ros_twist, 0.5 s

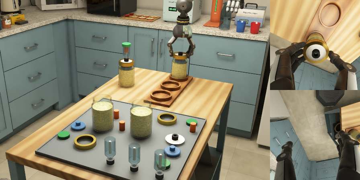R 491 -323 333, 0 0 -100, 0 100 0, 126, tips 0 -75 145, 23 74 147, 0 74 147, -23 74 147. L 613 42 145, 0 0 -100, 80 60 -1, 68, tips 0 46 144, 23 -34 146, 0 -40 146, -23 -32 146. Base. Camera -105 1401 615, 54 -74 -40, -80 -60 1

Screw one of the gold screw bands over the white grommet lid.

right_twist: {linear: {x: 0.000, y: 0.000, z: 0.000}, angular: {x: 0.00, y: 0.00, z: 0.00}}
right_gripper: {position: 0.126}
right_thumb: {thumb_x: 0.000, thumb_y: 0.000, thumb_z: 0.000}
right_index: {index_x: 0.000, index_y: 0.000, index_z: 0.000}
right_middle: {middle_x: 0.000, middle_y: 0.000, middle_z: 0.000}
right_ring: {ring_x: 0.000, ring_y: 0.000, ring_z: 0.000}
left_twist: {linear: {x: -0.002, y: 0.004, z: -0.002}, angular: {x: -0.01, y: -0.01, z: -1.93}}
left_gripper: {position: 0.053}
left_thumb: {thumb_x: 0.000, thumb_y: 0.000, thumb_z: 0.000}
left_index: {index_x: 0.000, index_y: 0.000, index_z: 0.000}
left_middle: {middle_x: 0.000, middle_y: 0.000, middle_z: 0.000}
left_ring: {ring_x: 0.000, ring_y: 0.000, ring_z: 0.000}
cmd_vel: {linear: {x: 0.000, y: 0.000}, angular: {z: 0.000}}
